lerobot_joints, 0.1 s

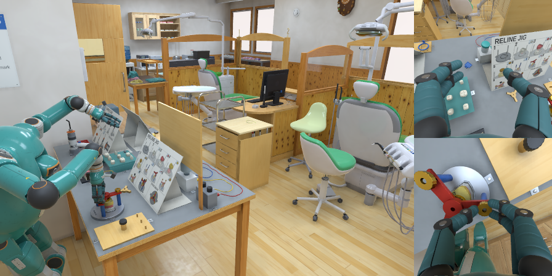R joints 73 70 -50 122 89 -97 169, 395 -222 100, 2 0 -100, -20 -98 0, 16, tips 0 -16 145, 12 16 146, -12 17 147. L joints 89 84 -45 138 -117 83 -13, 484 215 314, 82 -5 -57, -3 -100 5, 73, tips 0 46 145, 12 -45 147, -12 -44 147. Torso joints 466. Base. Camera 549 -1422 801, 26 90 -35, 96 -28 -1
{"right_j1.pos": 73.0, "right_j2.pos": 70.1, "right_j3.pos": -50.1, "right_j4.pos": 122.5, "right_j5.pos": 89.5, "right_j6.pos": -96.6, "right_j7.pos": 169.2, "right_grip.pos": 13, "right_thumb_x.pos": 0.0, "right_thumb_y.pos": -16.1, "right_thumb_z.pos": 145.0, "right_index_x.pos": 11.5, "right_index_y.pos": 16.5, "right_index_z.pos": 146.1, "right_middle_x.pos": -11.5, "right_middle_y.pos": 17.4, "right_middle_z.pos": 146.6, "left_j1.pos": 88.8, "left_j2.pos": 84.3, "left_j3.pos": -44.8, "left_j4.pos": 137.7, "left_j5.pos": -117.0, "left_j6.pos": 82.9, "left_j7.pos": -12.8, "left_grip.pos": 58, "left_thumb_x.pos": 0.0, "left_thumb_y.pos": 45.6, "left_thumb_z.pos": 145.4, "left_index_x.pos": 11.5, "left_index_y.pos": -44.5, "left_index_z.pos": 146.7, "left_middle_x.pos": -11.5, "left_middle_y.pos": -44.1, "left_middle_z.pos": 146.6, "t1.pos": 466.5, "forward.pos": 0.0, "left.pos": 0.0, "turn_left.pos": 0.0}

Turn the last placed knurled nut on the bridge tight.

{"right_j1.pos": 73.0, "right_j2.pos": 70.0, "right_j3.pos": -50.1, "right_j4.pos": 122.4, "right_j5.pos": 89.5, "right_j6.pos": -96.7, "right_j7.pos": 161.4, "right_grip.pos": 11, "right_thumb_x.pos": 0.0, "right_thumb_y.pos": -16.7, "right_thumb_z.pos": 145.1, "right_index_x.pos": 11.5, "right_index_y.pos": 16.6, "right_index_z.pos": 146.1, "right_middle_x.pos": -11.5, "right_middle_y.pos": 18.0, "right_middle_z.pos": 146.6, "left_j1.pos": 88.8, "left_j2.pos": 84.3, "left_j3.pos": -44.8, "left_j4.pos": 137.6, "left_j5.pos": -117.0, "left_j6.pos": 82.9, "left_j7.pos": -12.8, "left_grip.pos": 58, "left_thumb_x.pos": 0.0, "left_thumb_y.pos": 46.4, "left_thumb_z.pos": 145.4, "left_index_x.pos": 11.5, "left_index_y.pos": -45.4, "left_index_z.pos": 146.7, "left_middle_x.pos": -11.5, "left_middle_y.pos": -44.4, "left_middle_z.pos": 146.6, "t1.pos": 466.5, "forward.pos": -0.1, "left.pos": 0.1, "turn_left.pos": 0.0}
